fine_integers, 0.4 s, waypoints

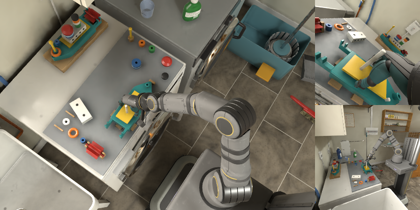R 508 -58 55, 1 14 -99, 100 -2 1, 39, tips 13 2 105, 14 70 106, 5 38 52. Base. Camera 244 220 1264, 14 -28 -95, -82 -57 5
50764,-5796,5488,-21671,-21340,-1598,3909,1280,207,10462,1389,6963,10581,532,3789,5243,0,0,0

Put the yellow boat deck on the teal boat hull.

50770,-5800,5479,-21665,-21341,-1594,4924,1266,-262,10462,1272,8229,10492,532,3623,5929,-1,0,0
